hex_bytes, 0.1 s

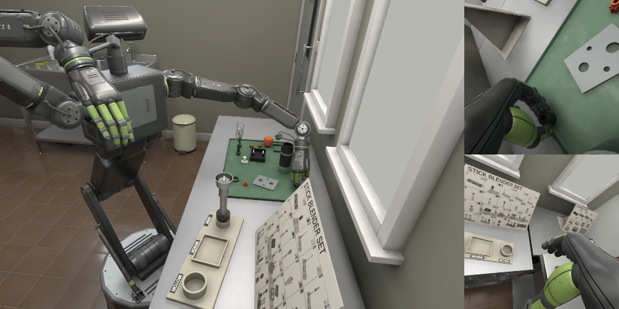R -263 278 566, 0 100 0, 78 0 -63, 96, tips 15 -12 123, 21 106 124, 4 106 125, -13 107 122, -28 104 102. L 305 692 958, 20 98 5, 33 -11 94, 17, tips 15 -31 124, 24 -64 125, 7 -62 125, -10 -40 61, -21 -40 55. Base. Camera 721, 2 51 86, 100 -3 0

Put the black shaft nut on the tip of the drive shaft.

8008008008008008000008008008008008008008008008008008008008008008007FE7FF7EE800800800FBD800800800800800800800800800800800800800800800800800800
